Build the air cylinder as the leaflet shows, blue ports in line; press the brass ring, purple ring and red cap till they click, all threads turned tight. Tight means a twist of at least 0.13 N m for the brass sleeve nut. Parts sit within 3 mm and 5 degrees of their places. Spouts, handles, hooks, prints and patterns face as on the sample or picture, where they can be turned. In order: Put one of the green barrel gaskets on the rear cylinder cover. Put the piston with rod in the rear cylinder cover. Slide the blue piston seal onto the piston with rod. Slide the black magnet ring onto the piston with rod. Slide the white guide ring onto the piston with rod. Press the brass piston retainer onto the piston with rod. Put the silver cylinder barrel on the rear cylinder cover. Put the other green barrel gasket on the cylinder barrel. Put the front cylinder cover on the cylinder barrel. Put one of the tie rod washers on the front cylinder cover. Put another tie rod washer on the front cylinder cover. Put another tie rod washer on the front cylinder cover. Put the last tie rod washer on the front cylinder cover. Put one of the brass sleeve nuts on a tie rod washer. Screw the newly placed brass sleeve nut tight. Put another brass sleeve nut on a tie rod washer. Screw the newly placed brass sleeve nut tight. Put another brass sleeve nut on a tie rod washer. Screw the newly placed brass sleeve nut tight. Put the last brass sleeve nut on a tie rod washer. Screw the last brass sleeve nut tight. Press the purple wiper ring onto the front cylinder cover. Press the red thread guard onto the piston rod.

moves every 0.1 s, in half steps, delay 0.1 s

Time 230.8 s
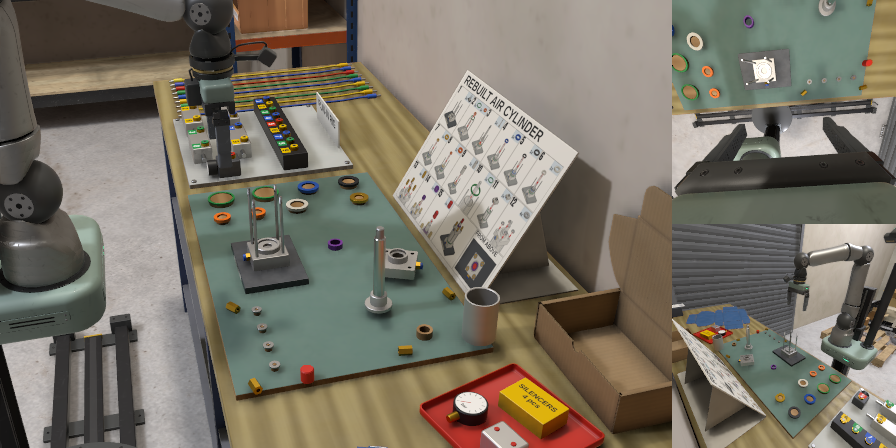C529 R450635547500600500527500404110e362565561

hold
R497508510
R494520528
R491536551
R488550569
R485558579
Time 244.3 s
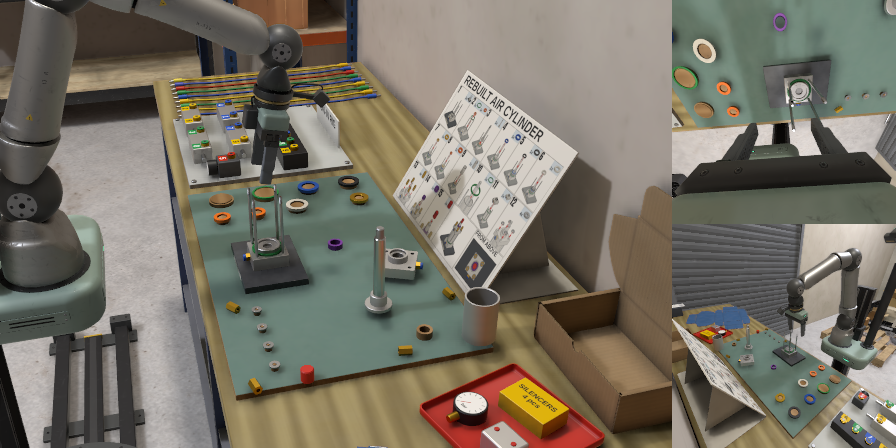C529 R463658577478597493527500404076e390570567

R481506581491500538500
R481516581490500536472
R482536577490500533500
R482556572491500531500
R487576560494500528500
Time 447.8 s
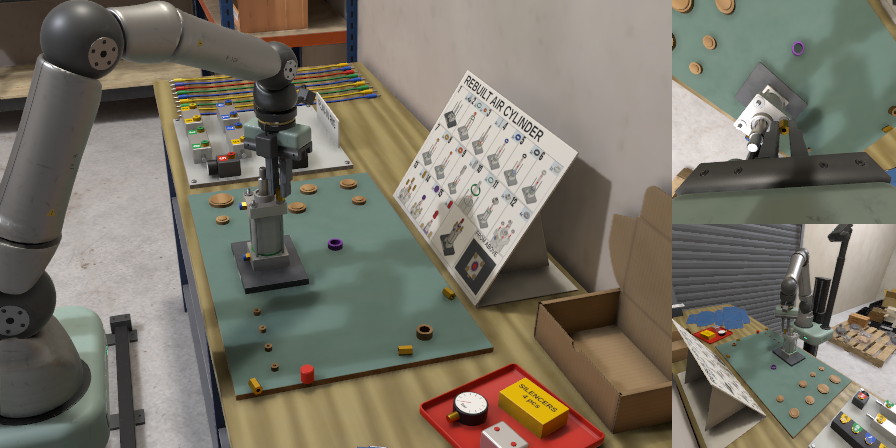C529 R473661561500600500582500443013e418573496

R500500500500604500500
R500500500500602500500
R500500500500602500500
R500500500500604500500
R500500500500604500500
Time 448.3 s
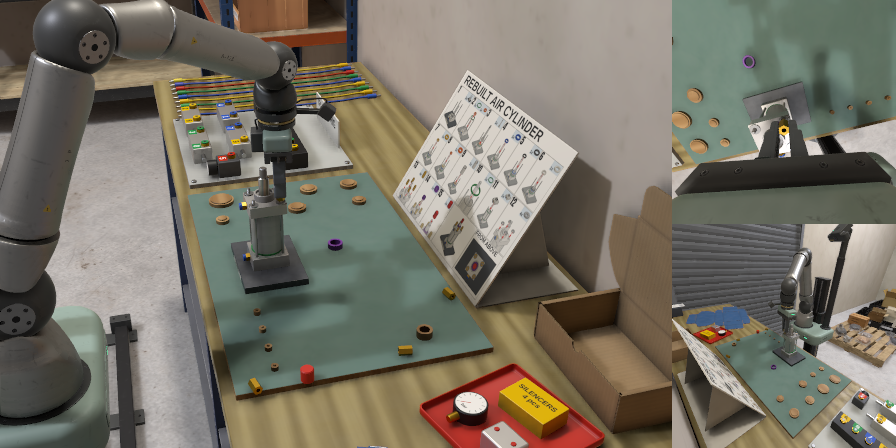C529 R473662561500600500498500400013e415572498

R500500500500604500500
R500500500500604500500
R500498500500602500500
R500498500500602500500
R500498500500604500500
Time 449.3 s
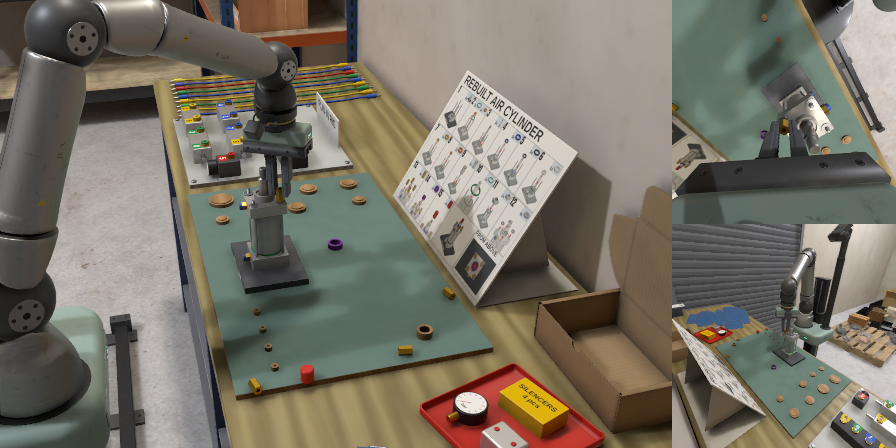C529 R473662561500600500404500529013e411572503

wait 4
R500496500
hold
hold
R500496500500500500510
R500496500500500500507
hold
hold
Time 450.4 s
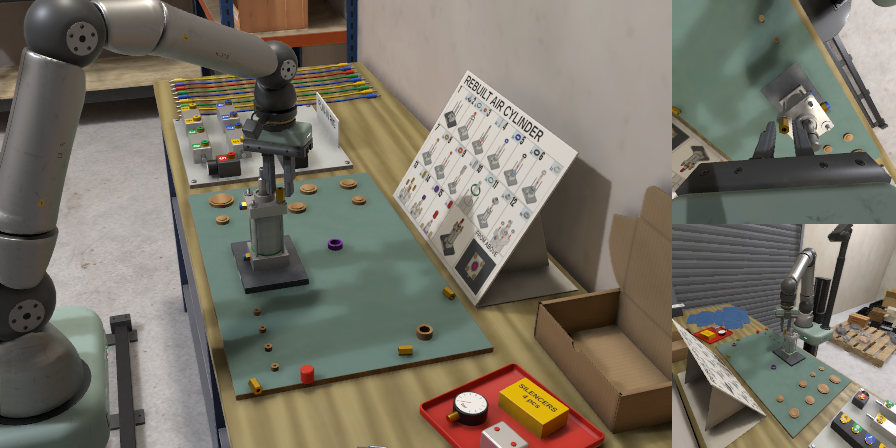C529 R473661561500600500405500530020e411572503

R500502500500476500500
R500502500500434500500
R500500500500404500500e513500487
R498500499500396500500
R500500497500396500500
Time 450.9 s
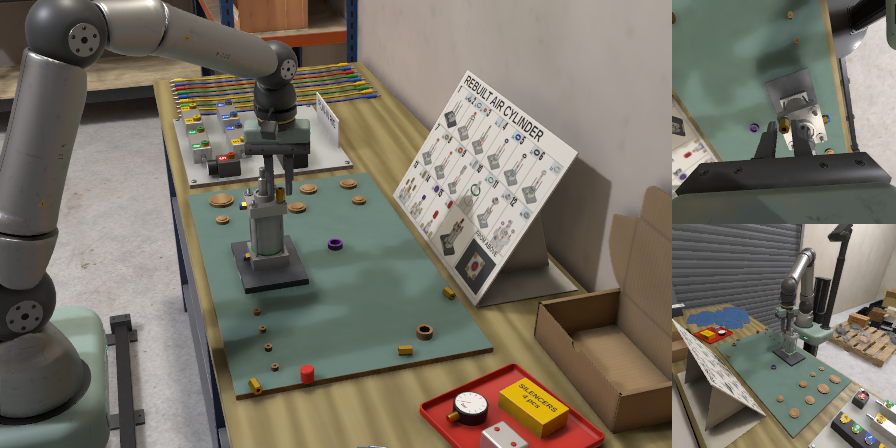C529 R473661561500600500401500487020e412572502

R499500502500394500500
R502500501500394500500
R500500500499396502500
R500500500499396502500
R500500500500396500500
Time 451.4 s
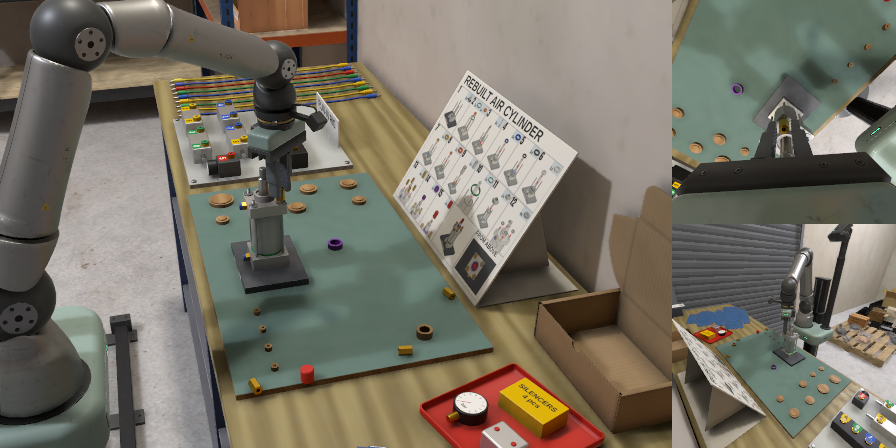C529 R473661561500600500458500409020e415572499

R500500500500394500500
R500500500500394500500
R500500500500396500500
R500500500500396500500
R500500500500396500500
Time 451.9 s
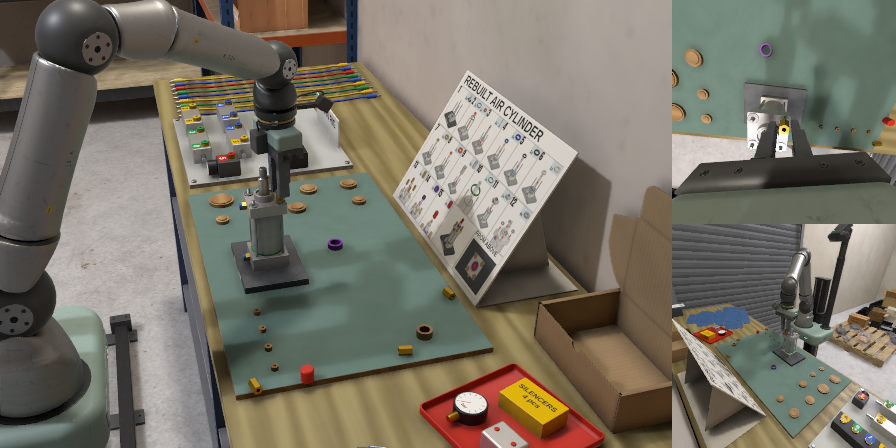C529 R473661561500600500554500416020e417572497

R500500500500396500500
R500498500500394500500
R500500500500394500500e518506483
R500500500500396500500
R500500500500396500500
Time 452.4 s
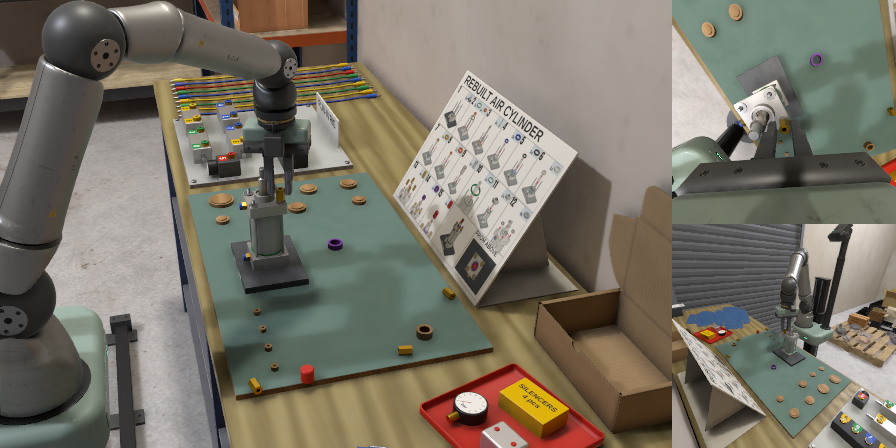C529 R473661561500600500600500501020e420573493

R499500502500396500500
R500500500500394500500
R501500498500394500500
R500500500500396500500
R500500500500396500500
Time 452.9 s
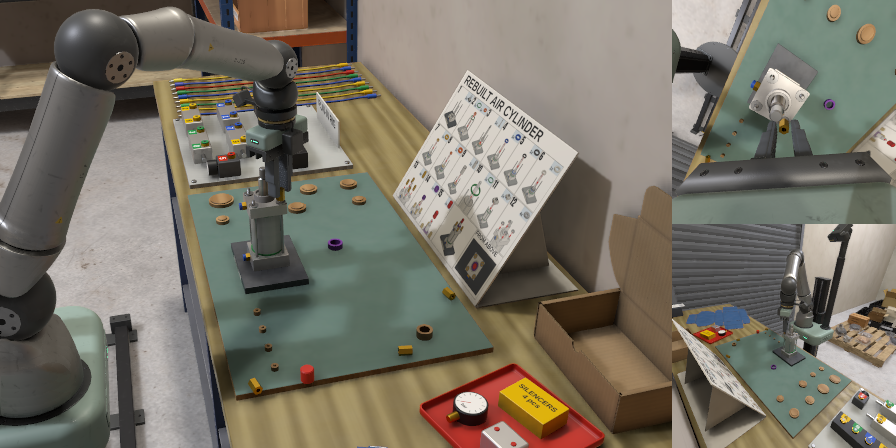C529 R473661561500600500553500585020e425575490

R500500500500396500500
R500500500500420500500e523510483
R500500500500462500500
hold
hold
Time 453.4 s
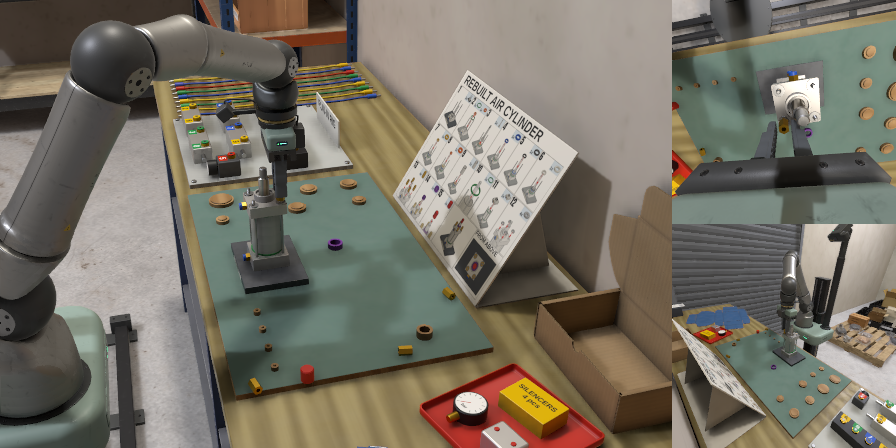C529 R473661561500600500479500598020e430577486

hold
hold
hold
R500502500
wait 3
R500500500500500500496
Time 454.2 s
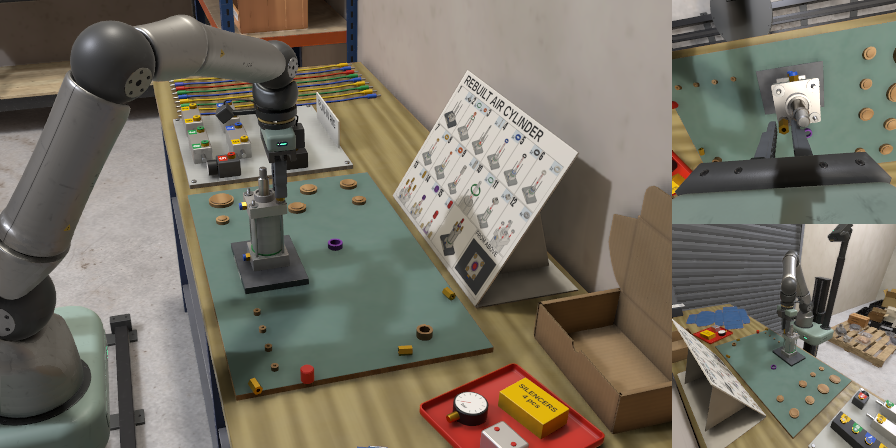C529 R473661561500600500479500598020e430577486

hold
R500500500500500500496
hold
R500500500500500500497
hold
R500500500500522500497
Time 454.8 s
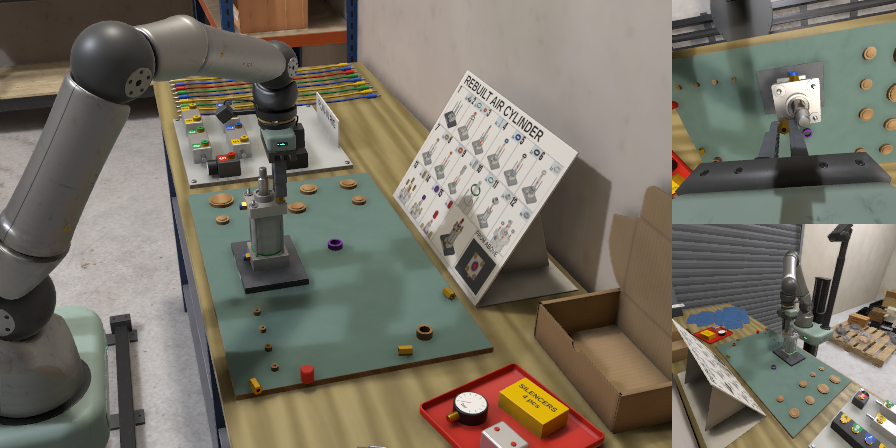C529 R473661561500600500479500598013e430577486

R500500500500566500497
R500500500500594500497
R500500500500602500497
R500500500500604500497
R500500500500604500497
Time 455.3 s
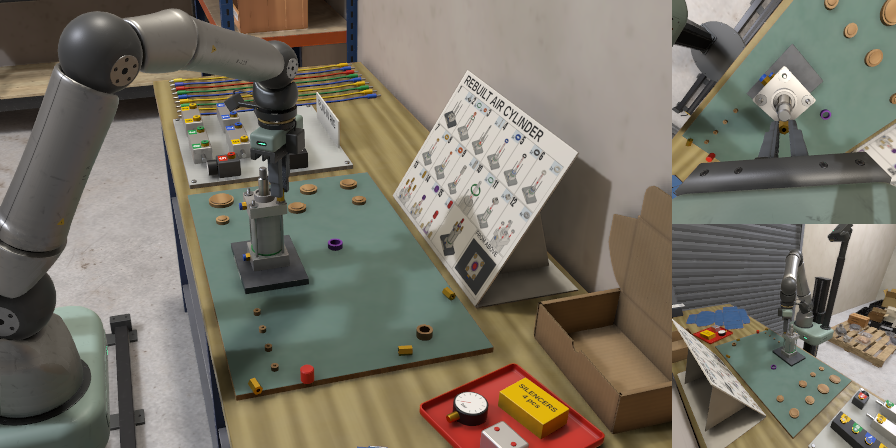C529 R473661561500600500549500587013e426575489

R500500500500604500497
R500500500500604500497
R500500500500602500497
R500500500500602500497
R500500500500604500497
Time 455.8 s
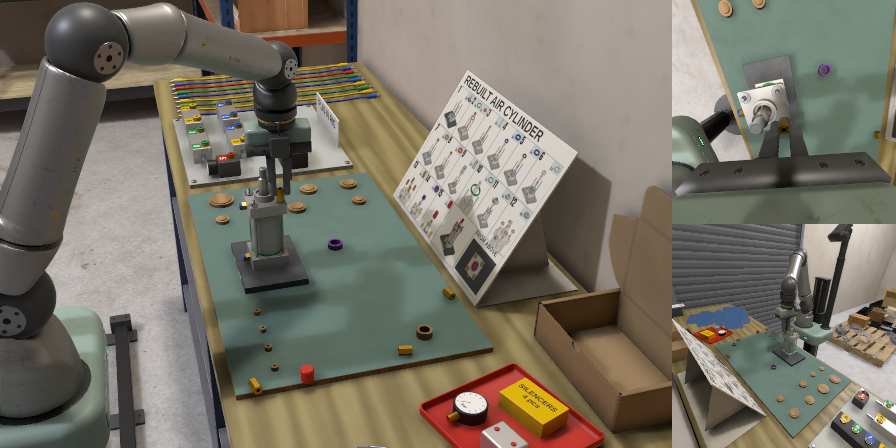C529 R473661561500600500600500507013e421573493

R500500500500604500497
R500500500500604500497
R500500500500604500497
R498500499500604500497
R498500499500604500497
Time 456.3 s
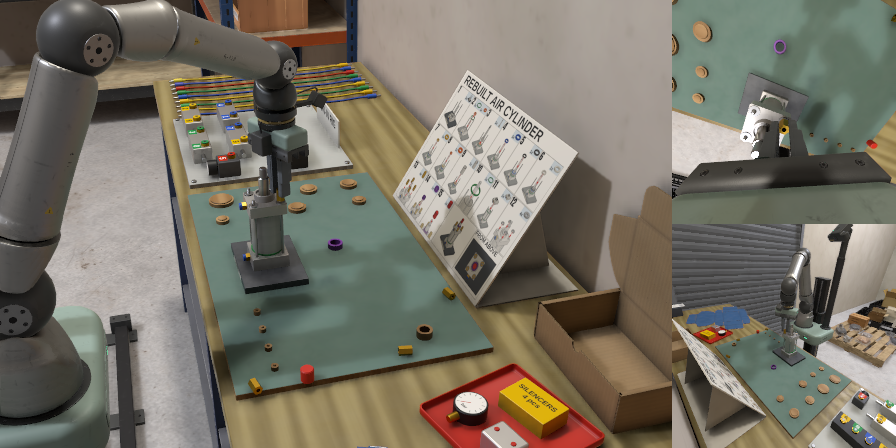C529 R473661561500600500559500420013e417573497

R498500499500602500506
R498500499500602500500
R498500499500604500500
R497498500500604500500
R499498502500604500500
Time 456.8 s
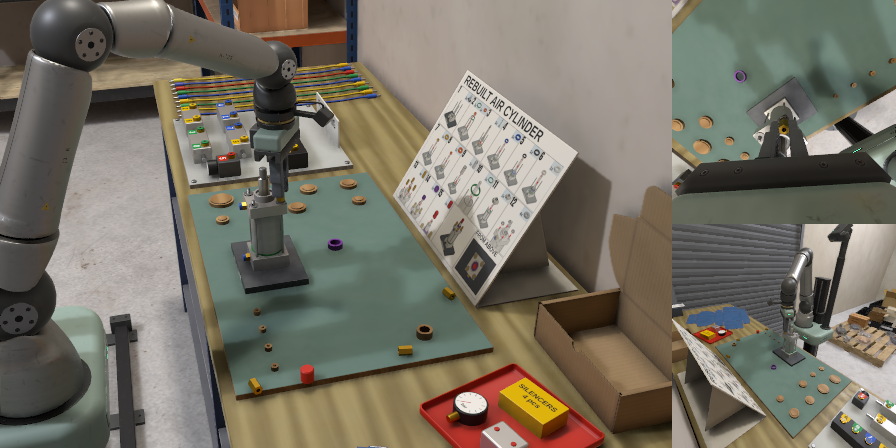C529 R473661561501600500465500406013e414572499

R499498502500604500500
R499498502500604500500
R499498502500604500500
R499498502500602500500e499500502
R499498502500602500500
